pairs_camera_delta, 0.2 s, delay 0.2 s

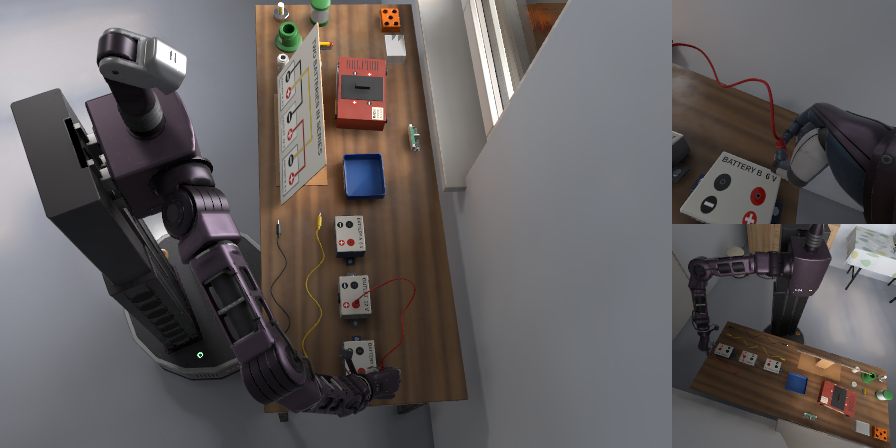R 108 335 1384, -1 -1 100, 100 2 1, 2, tips 15 28 91, 16 47 93, 6 38 52, -8 36 47, -19 35 43. Base. Camera 1503, 7 -37 -92

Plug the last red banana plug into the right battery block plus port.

position x=-37 y=-9 z=-17 rotation rx=+22.7 ry=-0.4 rz=+1.8 grip=-2 thumb thumb_x=+4 thumb_y=+26 thumb_z=-21 index index_x=+7 index_y=-26 index_z=-26 middle middle_x=+0 middle_y=+0 middle_z=+0 ring ring_x=+0 ring_y=+0 ring_z=+0 little little_x=+0 little_y=+0 little_z=+0 | base forward=+0 left=+0 turn_left=+0.0
